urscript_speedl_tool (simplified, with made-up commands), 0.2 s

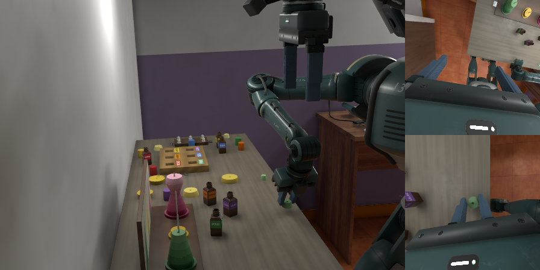R 223 516 1111, -12 88 46, 96 -1 27, 27. L 158 120 692, 0 100 0, -9 0 100, 110. Base. Camera 554, -1 27 96, 100 4 0

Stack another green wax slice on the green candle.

right: speedl(in_tool([-0.018, -0.153, -0.126, 0.22, 0.00, -0.39]), a=5)
right: rq_move(195)
left: speedl(in_tool([0.000, 0.000, 0.000, 0.00, 0.00, 0.00]), a=5)
left: rq_move(0)
set_base([0.000, 0.000, 0.00])
